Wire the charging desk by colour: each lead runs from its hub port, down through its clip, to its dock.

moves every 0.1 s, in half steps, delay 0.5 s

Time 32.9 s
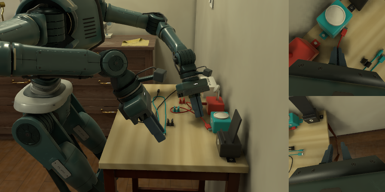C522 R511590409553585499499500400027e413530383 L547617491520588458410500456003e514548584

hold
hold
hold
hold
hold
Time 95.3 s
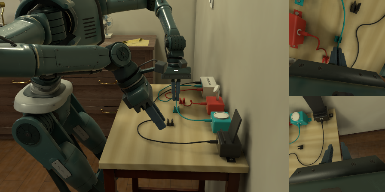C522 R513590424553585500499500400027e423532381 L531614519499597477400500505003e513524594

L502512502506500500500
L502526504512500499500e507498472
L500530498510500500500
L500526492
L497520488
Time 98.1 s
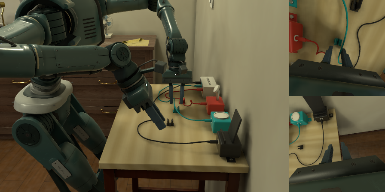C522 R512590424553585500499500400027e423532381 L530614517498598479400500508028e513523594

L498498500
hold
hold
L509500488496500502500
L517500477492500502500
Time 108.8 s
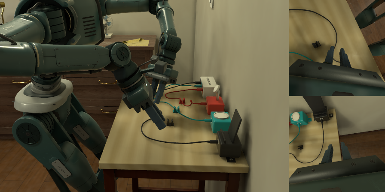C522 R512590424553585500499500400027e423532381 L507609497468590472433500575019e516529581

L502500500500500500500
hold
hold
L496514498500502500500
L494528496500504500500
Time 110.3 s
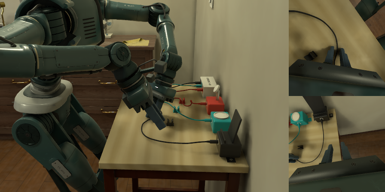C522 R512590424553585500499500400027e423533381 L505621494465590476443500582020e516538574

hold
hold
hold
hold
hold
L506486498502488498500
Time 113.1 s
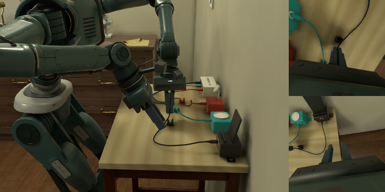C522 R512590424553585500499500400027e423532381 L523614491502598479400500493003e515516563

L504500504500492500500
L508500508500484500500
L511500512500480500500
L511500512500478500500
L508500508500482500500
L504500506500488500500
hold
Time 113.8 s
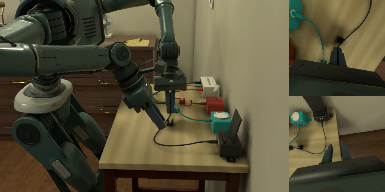C522 R512590424553585500499500400027e423532381 L524614492503598479401500488003e515516564

hold
hold
L498500510
L495500518
L497500514
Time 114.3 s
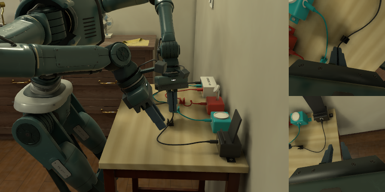C522 R512590424553585500499500400027e423532381 L526614494506598480404500473003e514514564

hold
hold
L499504512
L499510522
L501520516e505518514
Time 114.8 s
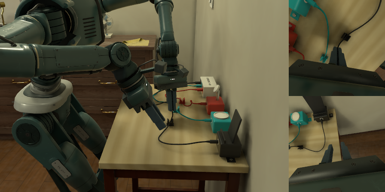C522 R512590424553585500499500400027e423532381 L525614497506598480404500473003e514513566

L500530504e506532510
L500528492500502500500e506534498
L499520486500506500500e504526490
L497510478500512500500e501518482
L495504472500514500500
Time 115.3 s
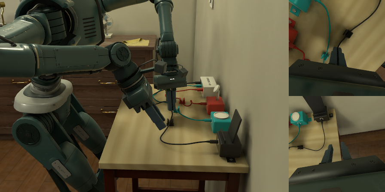C522 R512590424553585500499500400027e423532381 L525616500506598480404500473003e515515569

L495500468500514500500
L495502470500514500500
L497506476500512500500
L497508482498508500500
L497510488498504500500
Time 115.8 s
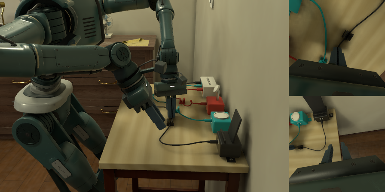C522 R512590424553585500499500400027e423532381 L524621495504598480402500481003e516521566

hold
hold
L498510496500500500535
hold
hold
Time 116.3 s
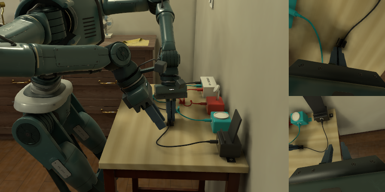C522 R512589424553585500499500400027e423532381 L524621490502598479401500490003e516524562

hold
hold
hold
L480510495
hold
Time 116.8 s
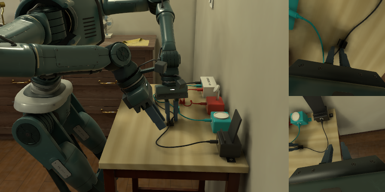C522 R512590424553585500499500400027e423532381 L525621490504598480401501490024e516524562

L480506495
L480488495
L488466499498498502500
L498454510494486498500
L499460520490474496500
L499470522490470496500
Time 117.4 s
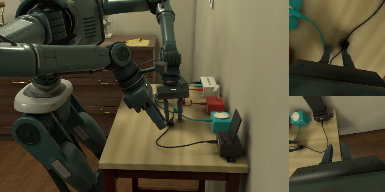C522 R513590424553585500499500400027e423532381 L525621490504598479401501489038e516524562

L497476522490470496500
L497480522488468497500e495472528
L497480522488468497500e498488538
L497478524488468495500e498494538
L497478522490468494500e498494534
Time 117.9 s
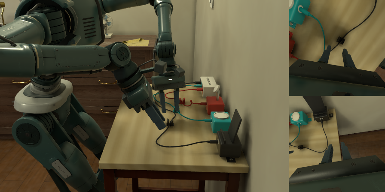C522 R512590424553585500499500400027e423532381 L523612493509596474404502474038e515514567

L499480518490470496500
L499484518490474496500
L499490512494484498500
L500494506498492498500
L500498502
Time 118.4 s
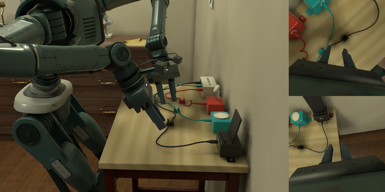C522 R512590424553585500499500400027e423532381 L522605499522592468416502446038e514510577

hold
hold
L502492534500494500500
L505484570498486500500e485484567
L508478590498482498500e476480583
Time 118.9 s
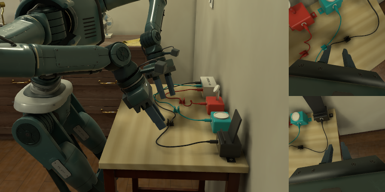C522 R512590424553585500499500400027e423532381 L522603502529590467424500435038e514510581

L508476596500482498500
L506476596500482498500e461504604
L506476598498482498500e449524616
L508478598498482498500e439530613
L508478598500482498500e429532605
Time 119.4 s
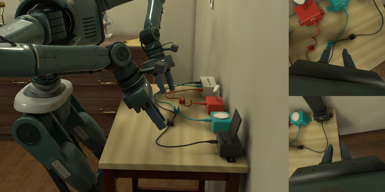C522 R512590424553585500499500400027e423532381 L523600512531589468429500430038e512509588

L508476596500482498500e418536600
L508476598500482498500e410536588
L508478598500480500500e405526578
L508476598498480498500e399530567
L508478598498482498500e396538557
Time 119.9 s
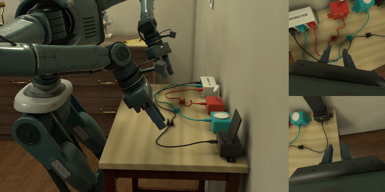C522 R512590424553585500500500400027e423532381 L525593541539588474444501417038e495513624

L508484598500482498500e404534542
L508502590500482498500e419534528
L506518580500484498500e429530517
L505526560500488498500
L504524538500492500500
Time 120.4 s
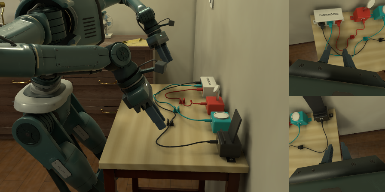C522 R512590424553585500499500400027e423532381 L527586569544587480459500409038e468522644

L503516518500494500500
hold
L500500500
hold
hold
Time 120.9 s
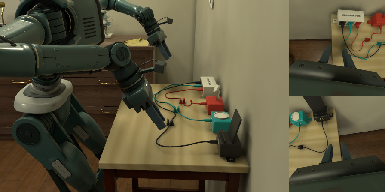C522 R512590424553585500499500400027e423532381 L528590588548587485471500404038e451529649

hold
hold
hold
hold
hold
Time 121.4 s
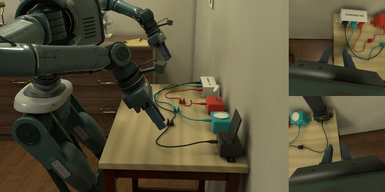C522 R512590424553585500499500400027e423532381 L529591588548587486472500404038e451529649

hold
hold
hold
hold
hold
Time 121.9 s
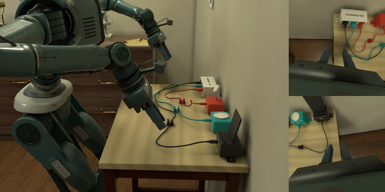C522 R512590424553585500499500400027e423532381 L529591588548587486472500404038e451529649

done
